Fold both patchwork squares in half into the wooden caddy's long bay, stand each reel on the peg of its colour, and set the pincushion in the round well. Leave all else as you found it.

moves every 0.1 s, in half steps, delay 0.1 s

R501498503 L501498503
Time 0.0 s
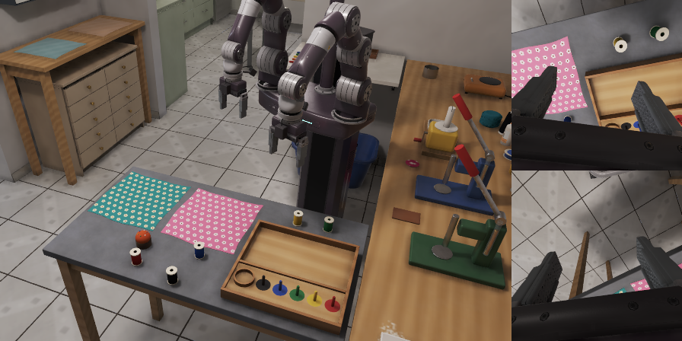C535 R484689613500600500574500432094e513580651 L529679521501600500573499432094e566588568

R501494503 L501492503
R502480501e500482500 L502480501e500482500
R502464501e500464500 L502464501e500464500
R502452501e502456501 L501452503e500456500
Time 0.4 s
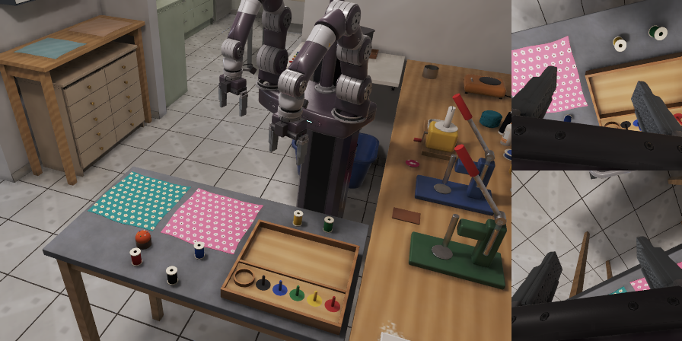C535 R484686613500600500574500432094e513579652 L529676521501600500573499432094e566587568

R501448503e504456505 L501448503e501456503
R501450503e503456504 L502450501e502458501
R501458503e500458500 L502456501e500460500
R502462501e499460497 L501460503e500460500
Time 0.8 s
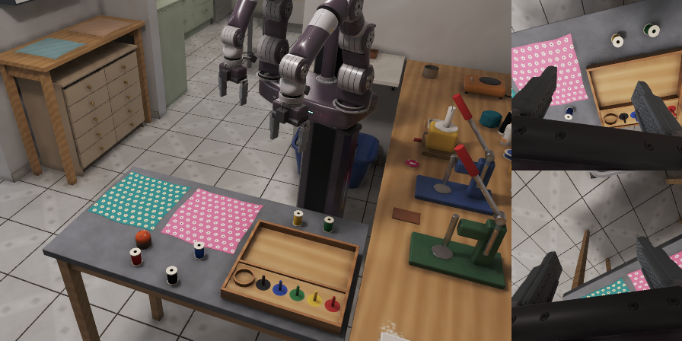C535 R484675614499600500574500432094e514569653 L529665521501600500573499432094e566577568

R502468501e496462494 L501468503e499462497
R502480501e493472492 L502480501e497472496
R501494503
hold
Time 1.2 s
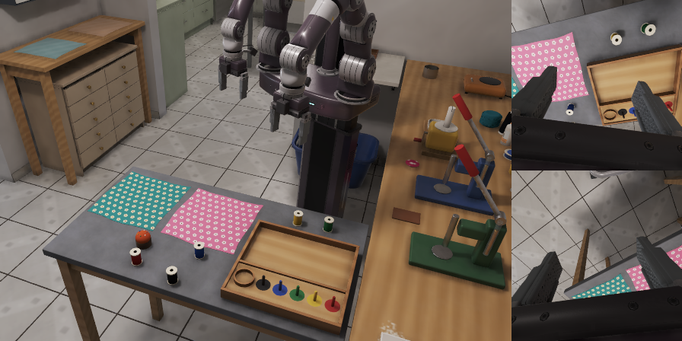C535 R484670613500600500574500432094e513561651 L529659521501600500573499432094e566569568

L501498503
hold
hold
B502498500
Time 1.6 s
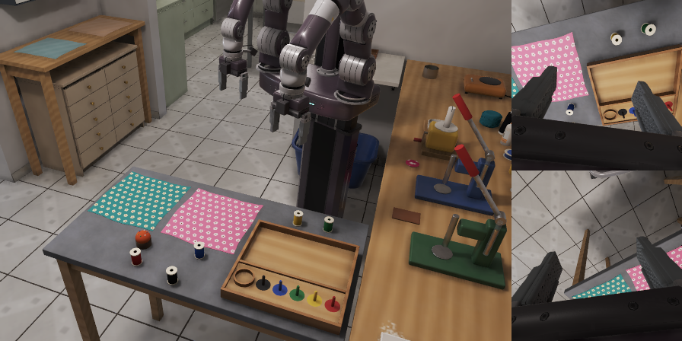C535 R484670614500600500574500432094e513561651 L529659521501600500573499432094e566569568

B509494502
B517488503
B526481505
B533475506
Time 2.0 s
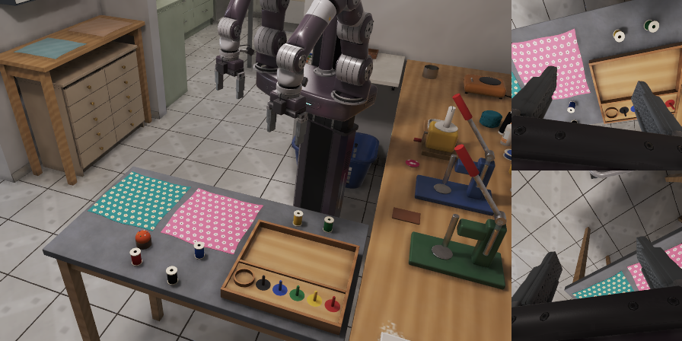C535 R480669612499600500574501433094e508561650 L525659520500600500574500432094e562569567

B540471507
B545467508
B549464509
B551462509
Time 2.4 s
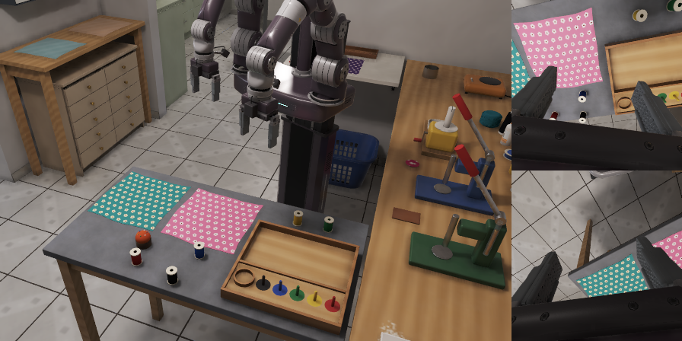C535 R457670605499600500576500435094e487561645 L504659514500600500575500434094e543569563

B552462509
B552462509
B551463509
B548465509
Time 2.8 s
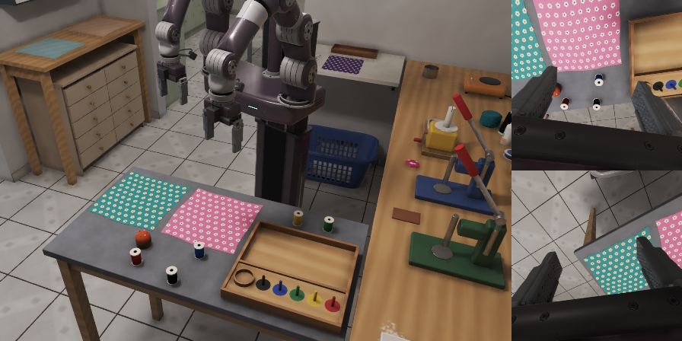C535 R433670598500600500577500437094e459561637 L482659508501600500577499436094e517569557

B544468508
B538473507
B531477506
B523483504
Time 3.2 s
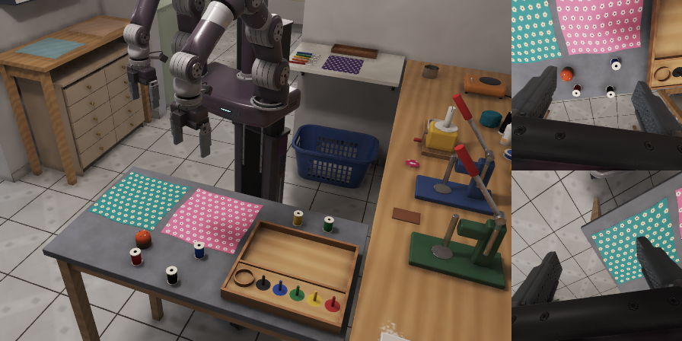C535 R409670590500600500579500439094e435561630 L461659501501600500578499438094e495569551

B515489503
B507495501
hold
hold
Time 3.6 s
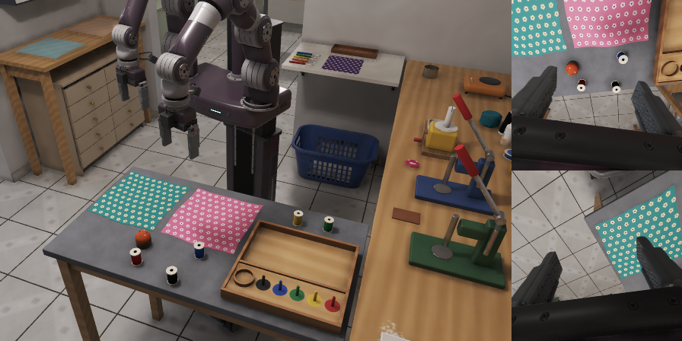C535 R401670587500600500579500439094e427561627 L453659498501600500579499438094e487569549

hold
hold
hold
hold
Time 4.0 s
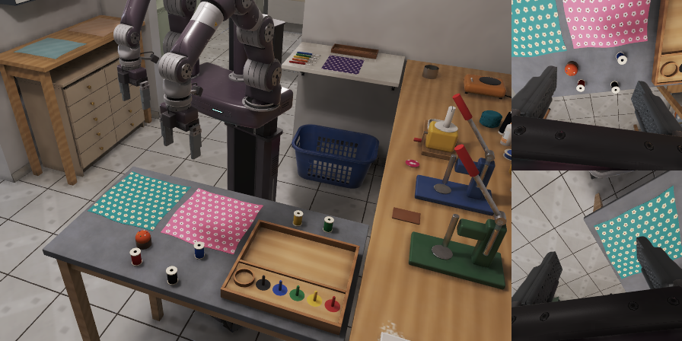C535 R402669587499600500579500439094e427561627 L455659498501600500579500438094e487569548

hold
hold
R499508493500488500460 L497510510500508500460
R495520484500474500460 L490524520500518500460
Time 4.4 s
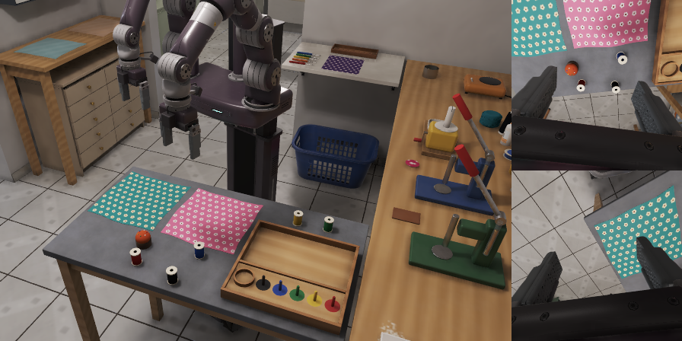C535 R402670586500600500580500440094e427561627 L454660498501600500578499438093e487569548

R491526478500466500460 L484532523500524500460
R490528475500464500481 L483534525500526500500
R490526475498462499500 L485534526500526500500
R492526476498462499500 L486534527499528502500
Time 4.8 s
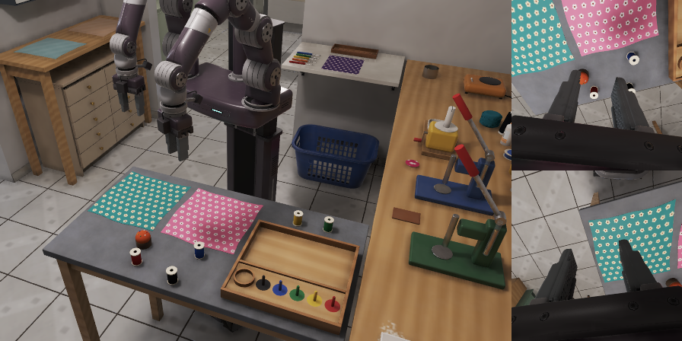C535 R400676581500600500593500463054e422564619 L450667503501600500565499424040e484571548

R492528476499462502500 L485534529499528502500
R491528473499462502500 L485534529500526500500
R491528473498464499500 L485534526500526500500
R490528475498462499500 L485536526502528501500
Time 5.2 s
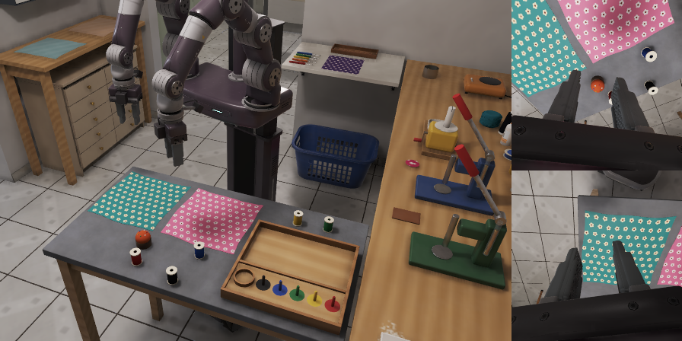C535 R398683575500600500600500492040e418568611 L447675509501600500548499412040e481573549

R492526476499462502500 L485536526502528501500
R492526476499462502500 L485534526499526502500
R492528476498462499500 L485534526499526502500
R492528476498464499500 L485534526500526500500
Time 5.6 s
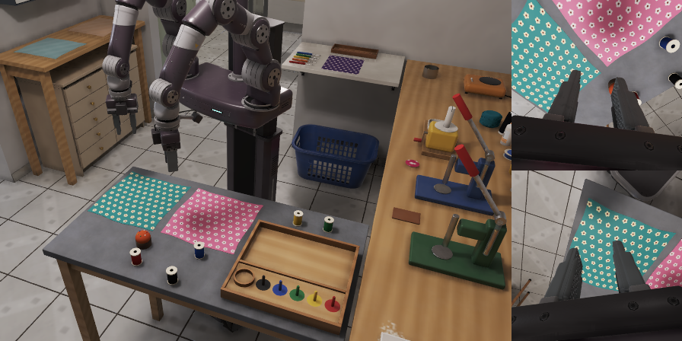C535 R396688569500600500598500518040e415573603 L443683513500600500531500405040e477576548

R490528475499464502500 L485534526500526500500
R490528475499462502500 L485534526499526502500
R493528474498462499500 L485536529499528502500
R493526474498462499500 L486536527500528500500
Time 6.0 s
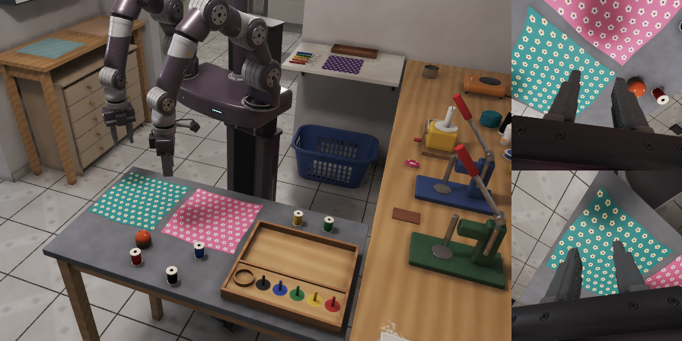C535 R393696563500600500587500549040e411579597 L439692519500600500508500400040e472580548

R490526475499462502500 L485534526502526501500
R490528475499462502500 L485534526502526501500
R493528474498464499500 L485536526499526502500
R493526474498464499500 L485534526499526502500
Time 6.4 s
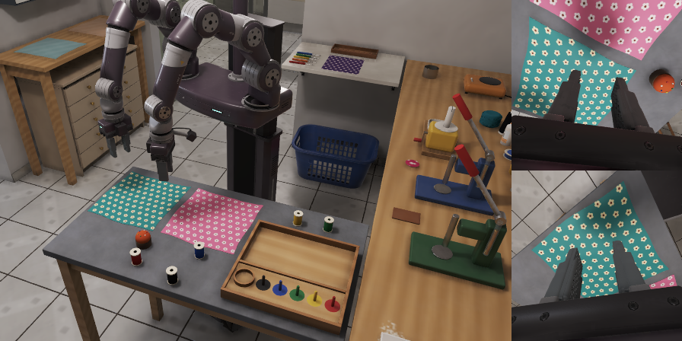C535 R391703557500600500569500572040e409585590 L435700525500600500487500401040e466585548

R490526475500462500500 L485534526500528500500
R492526476499462502500 L485534526500526500500
R495524479497468501500 L487528520499522502500
R495518484498476499500 L492520516499518502500
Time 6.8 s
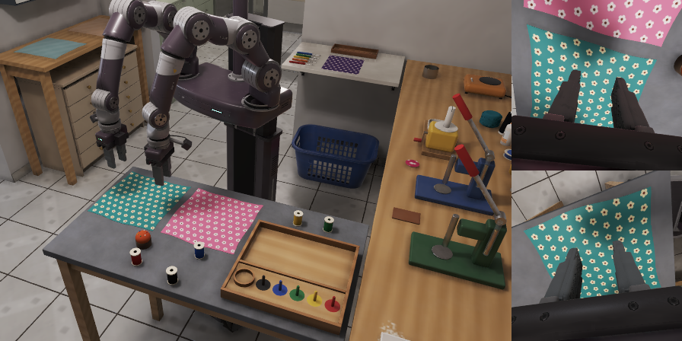C535 R389709551500600500545500589040e407592585 L431709530500600500467500405040e460590549

R497508492500488500500 L496510512
hold
hold
hold
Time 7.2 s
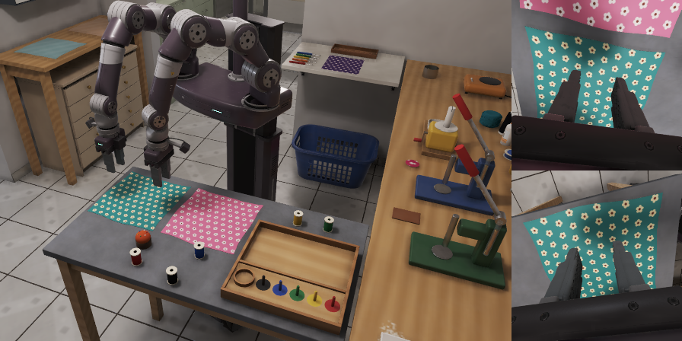C535 R389711549500600500538499593040e406595583 L430711532500600500462500408040e458592550

hold
hold
R501498503
R503496504
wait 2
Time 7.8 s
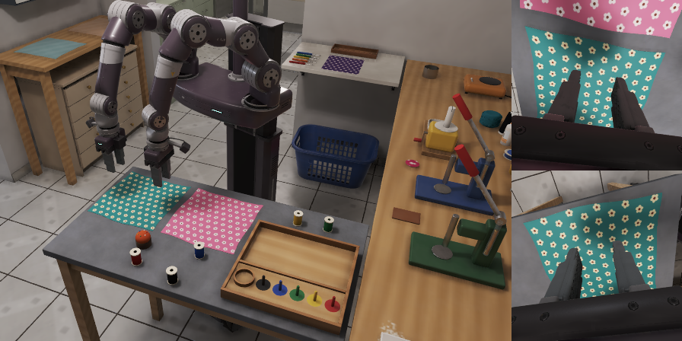C535 R389711549500600500538500592040e406595583 L430711532500600500462500407040e458592550

hold
R498528499 L500526500
R494558495 L497558496
R493576492500498500500 L494576495
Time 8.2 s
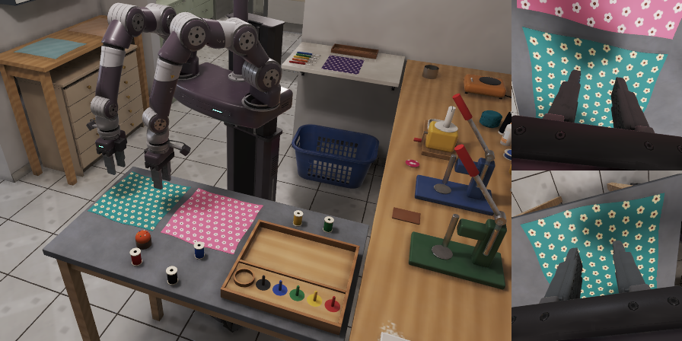C535 R388715549500600501538499592040e405597582 L430715532500600500462500408040e457594549

R494584495 L494582495
R498570499 L498570499
R501550503 L504550502
R503534504 L503534504
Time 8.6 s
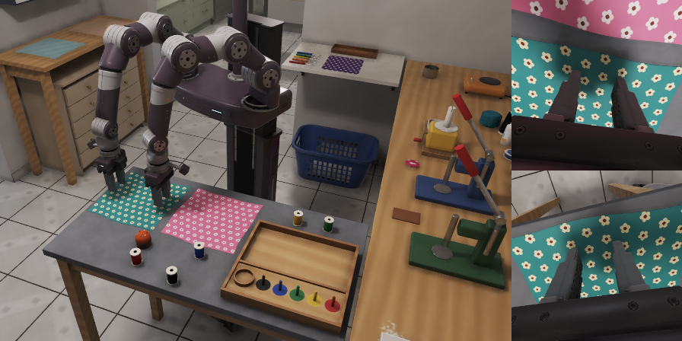C535 R387731547501600501537499593040e402611577 L429731530500600500462500407040e451609545

R504524502 L503526504
R502512501 L502514501
hold
R500500500
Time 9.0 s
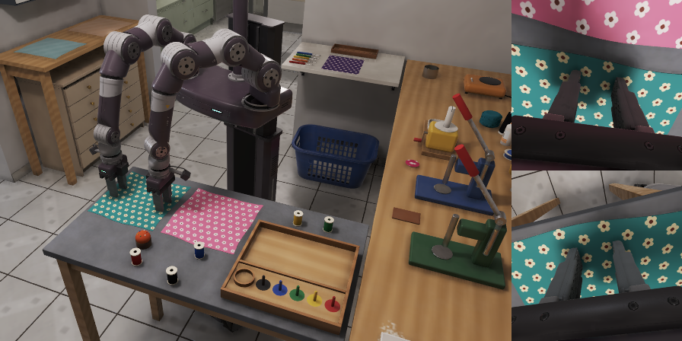C535 R387736548500600501537499593040e401616576 L429736531500600500462500408040e450614544

hold
R500498500499500502487 L500502500500500500490
R502500501 L500502500500500500490
R503502499500500500484 L502504501500500500490
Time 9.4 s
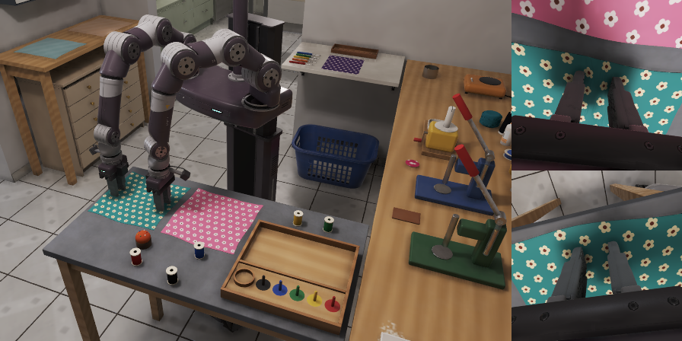C535 R387736548500600500537500593029e401616576 L429736531500600500462500407032e450614544

R502500501 L502502501500500500490
R502500501500500500493 L502500501500500500490
R502498501500500500493 L502500501500500500490
R502498501500500500495 L502498501499500502494
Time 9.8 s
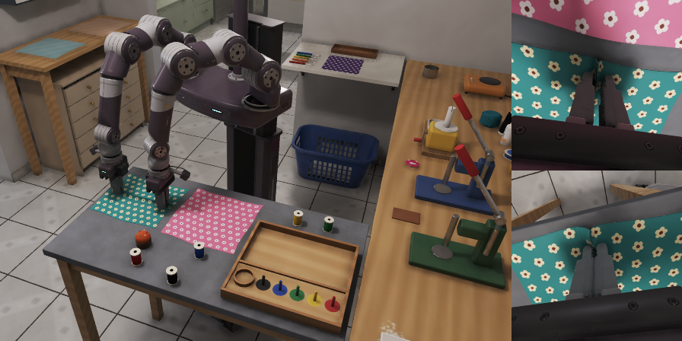C535 R387736548500600500537500593004e401617575 L429736531500600500462500407012e450614544

L502498501499500502494
hold
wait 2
R501466503 L502468501
R501434503 L502436501
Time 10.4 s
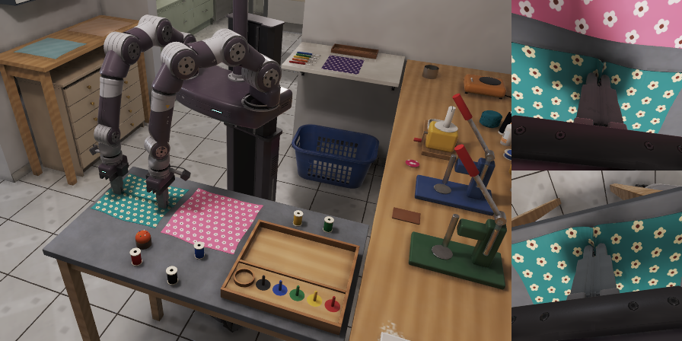C535 R387736548500600500537500593002e402616576 L429736531500600500462499407003e450613544

R504414502 L501414503
R504404502 L501404503
R502400501 L502400501
R502402501501500498500 L502402501503500499500
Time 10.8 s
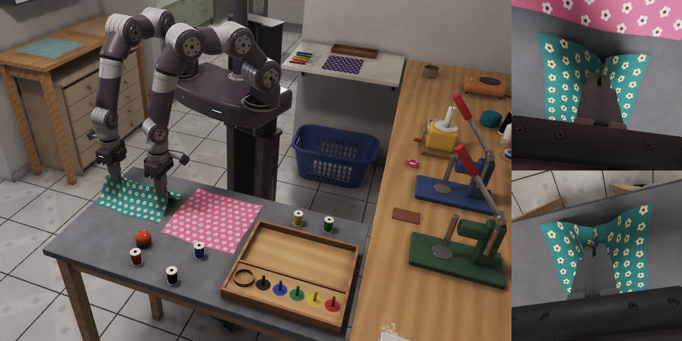C535 R387719548500600500537500593002e404602580 L429718531499600499462499407003e455599548

R507402499501502498500 L505402496503502499500
R520406497501506498500 L514406489501504498500
R545424491502512501500 L534422473501512498500
R568442485502520501500 L553442457501520498500
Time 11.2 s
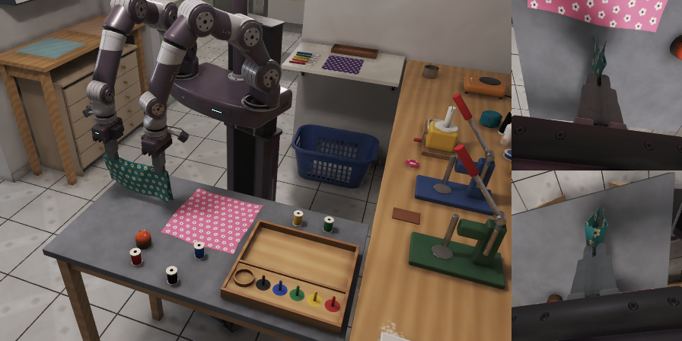C535 R389698547500600500539500592002e409587588 L430697530499600500461500408003e464584552

R587466479501526498500 L566468446500526500500
R590486478501526498500 L570488441500528500500
R577498481501522498500 L562496449498524499500
R558500487499518497500 L545498465499518497500
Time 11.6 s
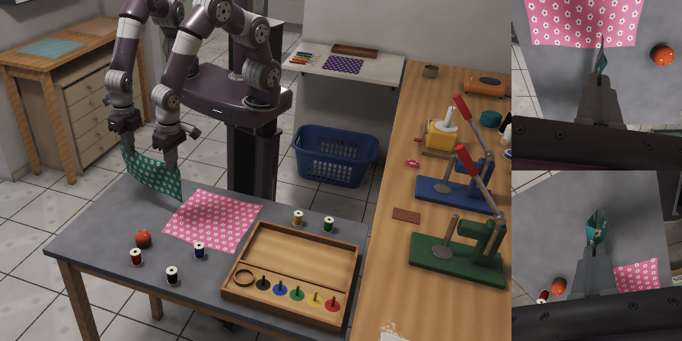C535 R406690543499600500555500584002e420581589 L444689519499600501445500417003e475578548

R531500496498510499500 L524498483
L507498495498502499500
R501498503
hold
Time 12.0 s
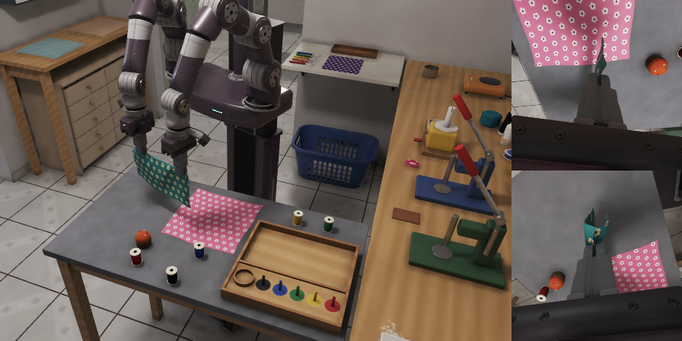C535 R414690541500600500561500579002e424581588 L450689513499600501438500421003e478578546

L501500503
hold
hold
hold
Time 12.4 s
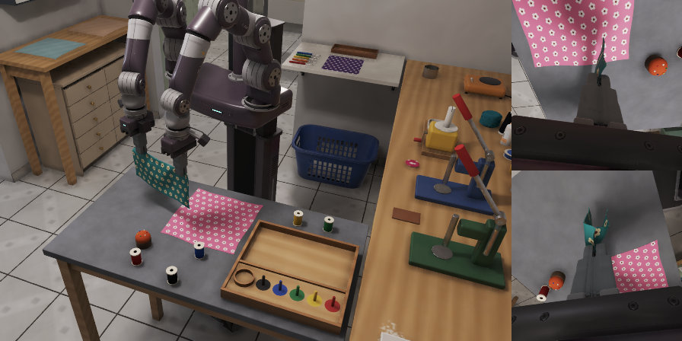C535 R414690541500600500561500579002e424581588 L450689513500600500438500421003e478578546

hold
hold
hold
hold
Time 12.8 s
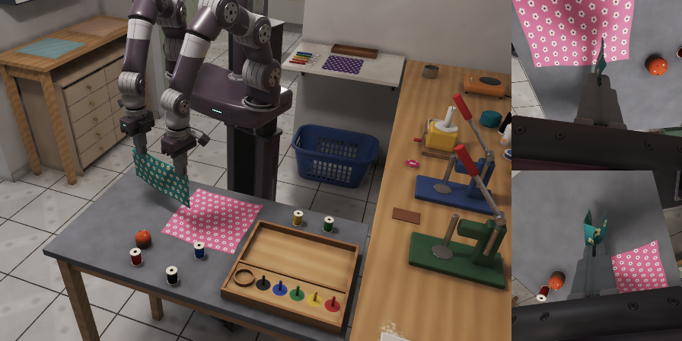C535 R414690541500600500561500579002e424581588 L450689513500600500438500421003e478578546

hold
hold
B499505503
B497515507
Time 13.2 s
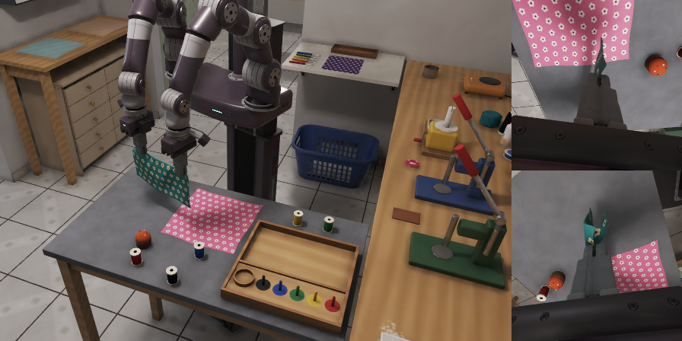C535 R414690541500600500561500579002e424581588 L450689513500600500438500421003e478578546

B496526512
B494536517
B492544521
B490551524
